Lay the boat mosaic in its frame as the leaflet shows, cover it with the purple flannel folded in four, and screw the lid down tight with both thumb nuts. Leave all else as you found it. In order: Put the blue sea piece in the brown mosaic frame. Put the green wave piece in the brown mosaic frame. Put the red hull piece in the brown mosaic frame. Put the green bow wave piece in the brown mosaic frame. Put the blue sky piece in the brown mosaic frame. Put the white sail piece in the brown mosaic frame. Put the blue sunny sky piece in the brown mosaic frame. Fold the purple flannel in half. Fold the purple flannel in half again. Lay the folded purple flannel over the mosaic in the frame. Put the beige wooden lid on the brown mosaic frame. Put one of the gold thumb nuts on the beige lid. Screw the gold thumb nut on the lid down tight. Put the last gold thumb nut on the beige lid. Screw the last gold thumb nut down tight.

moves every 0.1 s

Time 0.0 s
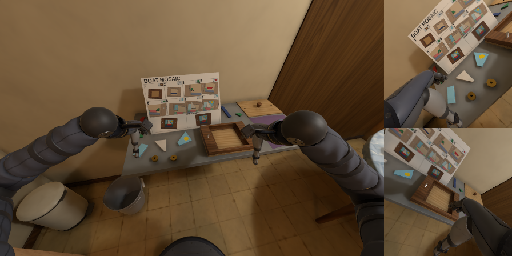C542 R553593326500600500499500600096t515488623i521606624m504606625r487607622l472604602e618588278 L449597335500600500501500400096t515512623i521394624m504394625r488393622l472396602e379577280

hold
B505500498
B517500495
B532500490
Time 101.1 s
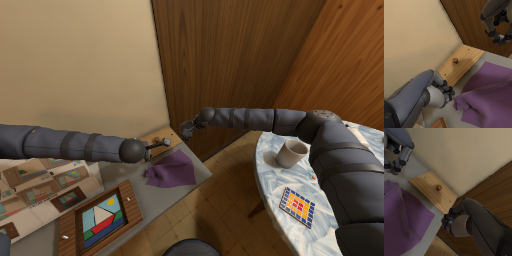C542 R492621363500600500428500569000t515542624i523550625m506550625r490541561l479540556e582556314 L450621334500600500538500407000t515456624i524451625m505454624r490457556l478458551e384547292

R488488518 L488488518
R493495511 L493496511t500493498i499502499m501499499r500501501l500500501
R499505502 L499505502r500501502l501501502
R505514494 L505513493r500501503l501501503
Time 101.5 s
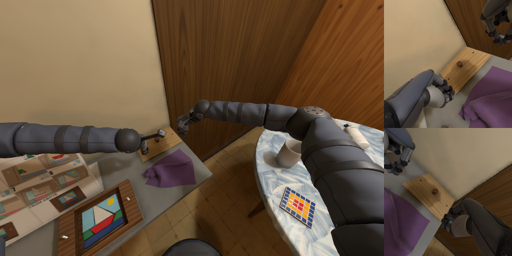C542 R489618368500600500428500569000t515542624i523550625m506550625r490541561l479540556e577556315 L446619339500600500538500407000t516456624i524450626m506452624r490457556l478458551e383546290

R509518488 L509518487t500497499i499502499m500500501r500500501l501500501
R511520485 L511520485t499498499r500501502l500500502
R511520483 L511520484t500499499i499502499m499500500r500501502l500501502
R512520483e514506495 L511520483r500501503l500501503e512510512
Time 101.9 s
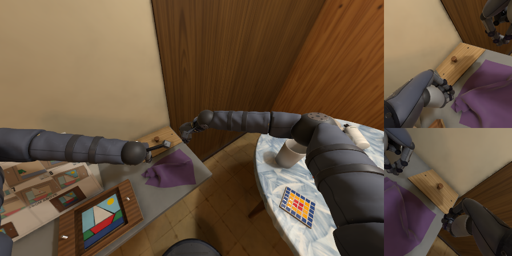C542 R493626363500600500428500569000t515542624i523550625m506550625r490541561l479540556e582560313 L450626334500600500538500407000t516457624i524449626m506451625r490458559l479459554e385552293

R512519483 L512519482
R512518483 L512518482t500497498
R511519483 L511519483
R511519483 L511518484t500497499r500500499l500500499
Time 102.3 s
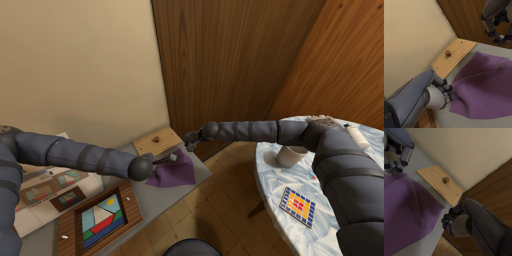C542 R498636355500600500428500569000t515542624i523550625m506550625r490541561l479540556e588564311 L455636325500600500538500407000t516457623i524449625m505451624r490459562l478460556e390557297

R511517484 L511517485
R510516485 L510516485
R510516486 L510515485
R509514487 L509514487l501500500e513512507
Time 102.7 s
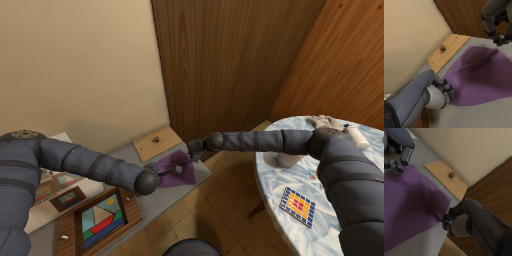C542 R503643348500600500428500569000t515542624i523550625m506550625r490541561l479540556e593569307 L460643319500600500538500407000t516457624i524449625m505451624r490459561l478460555e395564301

R508511489 L507512489t500498499e511509506
R506508491 L506509491
R505507492 L506507491i499504499m500502500
R503505494 L504505494t500493497i499506498m500504499
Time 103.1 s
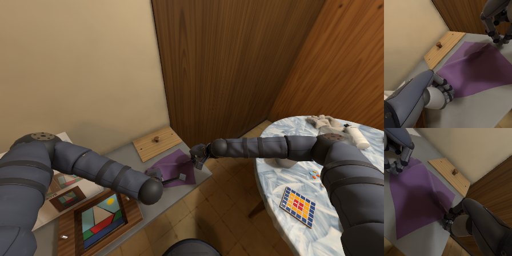C542 R506647343500600500428500569000t515542624i523550625m506550625r490541561l479540556e596572305 L463647314500600500538500407000t516457624i524449625m505451624r490459561l479460555e399568303

R503503496 L502503497t501488496i498508498m500506498r500499498l500499498
L501501498r500499497
Lt501492498i498504499m500501499l500499498
Lt500499499i499500499m500497500r499499498l500499498
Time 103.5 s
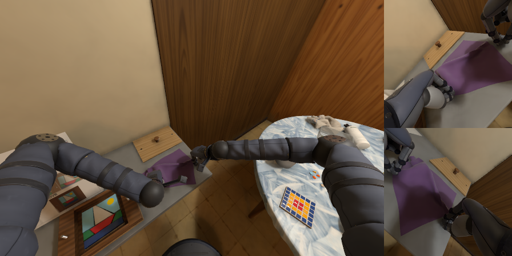C542 R507648342500600500428500569000t515542624i523550625m506550625r490541561l479540556e597572304 L464648313500600500538500407000t516456624i524450626m505453625r490458558l479459553e400569303

Lt499500500m500497501r500500501l500500501
Lt500499499r500501503l500501503
Lt500497499m500499501l501502502
Rt500500499i500501500m500502499r500500501l500500501 Lt500500499i501496500m500496500l501501502
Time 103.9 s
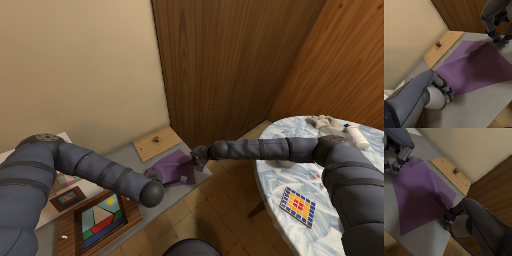C542 R507648342500600500428500569000t515542624i523550625m506550625r490541561l479540556e597572304 L464648313500600500538500407000t515458624i523451625m505451625r490459560l478460555e400569303

Rt500494500i501509501m500508500r500500502l500500502 Lt500508500i502490502m500490501r500500502l501501503
Rt500489500i501513500m500513500r499500503l500499503 Lt500513500i502486501m500489500l500501504
Rt500489500i500512500 Lt500512500i501486501m500488500r500500502l500501504
Rm500507500r500500502l500500502 Li500489500r500500502l500500502
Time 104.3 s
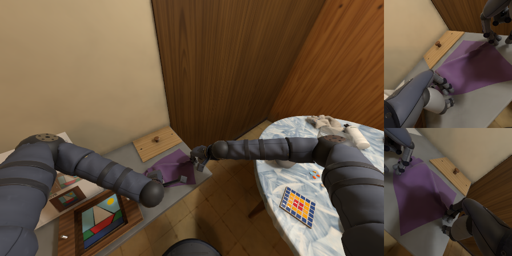C542 R507648343500600500428500569014t515533624i524561626m506562625r490541564l479539558e597572304 L464648313500600500538500407014t515469624i525440627m505439625r490459563l479461559e400569303

Lt500503500i500494499m501496500
Rr500499501 Lr500500502
Rr500499501 Lt501500500i500500499
R501500498 L501500498
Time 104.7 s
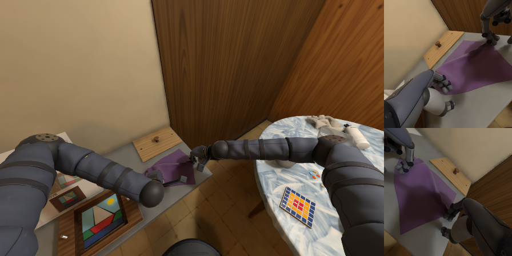C542 R507648343500600500428500569019t515530624i524564626m506564625r490540565l478539559e597572304 L464648313500600500538500407022t515472624i525435626m506435625r490459565l479461559e400569303

R503500496 L502500496t500499501i499501500r500501501
R505500493 L505500493
R506499491e506497497 L506499492
R506496492 L506495492t500499500
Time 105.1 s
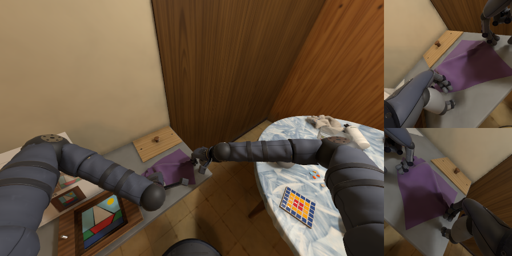C542 R508648340500600500428500569020t515530624i524564626m506564625r490540566l478539559e599572303 L465648311500600500538500407021t515471625i524436626m506435625r490460566l479461559e402571304

R504491494 L505491493
R502483496 L502483496e501490503
R501477498 L500477498
R500479499 L500479500
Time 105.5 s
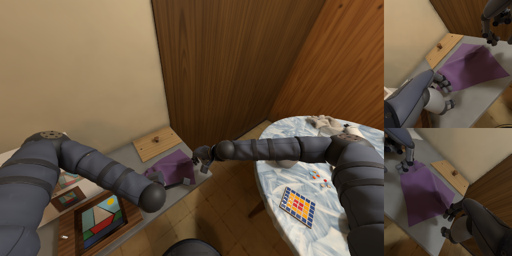C542 R510641338500600500428500569020t515530624i524564626m506564625r490540566l478539559e602568302 L467641309500600500538500407020t515471625i524436626m506435625r490460566l479461559e403568305

R500484500 L500485500
R500491500 L500492500
hold
hold
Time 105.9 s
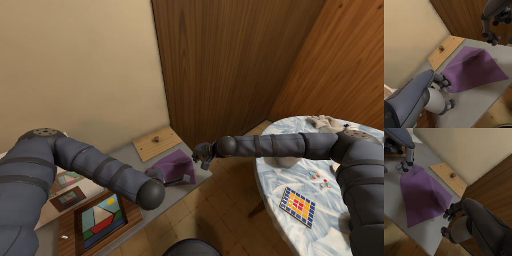C542 R510637338500600500428500569020t515530624i524564626m506564625r490540566l478539559e603565302 L467637309500600500538500407020t515471625i524436626m506435625r490460566l479461559e402566305

hold
L497500502500507500500t500499500i500501500
L493501505500516500500t500494498i500503499m500502499r500500499
R499500500 L488502509500525500500t500496500i500504500m500503500r499500500e470478481
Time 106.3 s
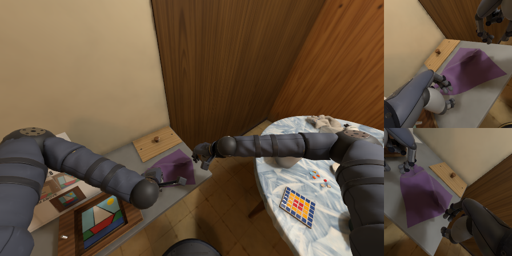C542 R510637338500600500428500569020t515530624i524564626m506564625r490540566l478539559e602565302 L465638310500600500522500402016t515468624i524438625m506436625r490460565l479461559e398563302

L485502510500532500500t500497500i500502500m500501500e459479469
L485502511500535499500t501495499i500503499m500502499r500500499l500500499e451491455
L484502512500535499500t501500500i500501500m500501500r500500501l500500501e452499448
L483502512500535500500t500496499i500503500m500502500r500500499l500500499e462498452
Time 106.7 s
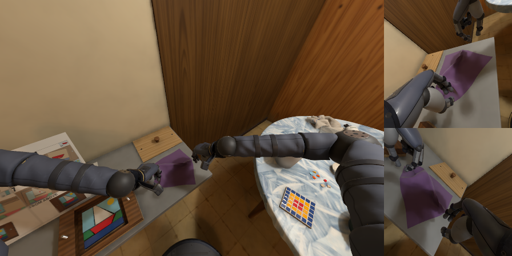C542 R510637338500600500428500569020t515530624i524564626m506564625r490540566l478539559e603565303 L458639316499600499470499405010t516465624i524440625m506438625r490460566l478461559e379558286

L484503512500535500500t499503501i500499501m500501501r500500501l500500501e473495461
L486504511500532499500t500499500i500501500e483492473
L488506510500527498500t500503501i500499500e492494485
L493512506500516499500i500499500e495504492
